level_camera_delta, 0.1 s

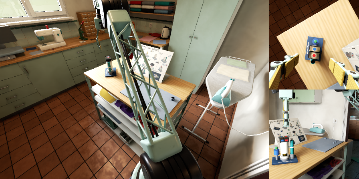R -264 358 1059, 0 100 3, 99 0 17, 106. Camera 642, 0 64 77, 100 0 0

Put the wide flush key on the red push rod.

R500472499499500500513
